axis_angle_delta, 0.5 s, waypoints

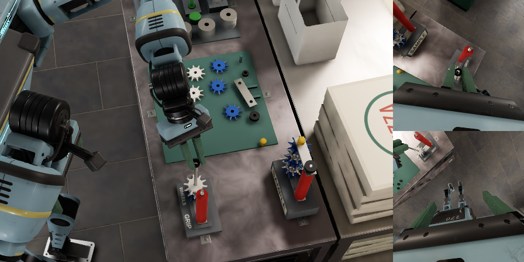R 336 -145 403, 0 0 -100, 0 -100 0, 110. L 535 53 184, 35 -40 -84, -75 -66 0, 17. Base. Camera 658 -548 1334, -10 51 -86, 98 21 0

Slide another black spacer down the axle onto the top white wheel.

right position: 0.0 0.0 0.0
left position: -0.1 0.0 -5.0; rotation: 0.79 0.02 0.62 0.1; gripper: 0.0
base: 0.0 0.0 0.0
